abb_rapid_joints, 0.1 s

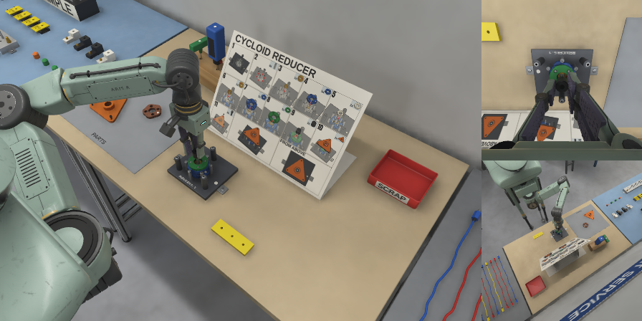R joints -77 112 70 117 -118 -96 -45, 606 80 104, 0 0 -100, 1 100 0, 20. Torso joints 585. Base. Camera 198 -431 831, 48 42 -77, 64 -76 -2
MoveAbsJ [-76.5,111.7,70.5,116.9,-118.2,-96.3,-45.1], vmax, fine, tool0;
g_MoveTo 19.8;
Set_torso [584.8];
Set_base [0.0,0.0,0.0];

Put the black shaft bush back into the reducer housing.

MoveAbsJ [-76.5,111.5,70.8,116.9,-117.9,-96.2,-45.1], vmax, fine, tool0;
g_MoveTo 1.4;
Set_base [0.0,0.2,0.0];
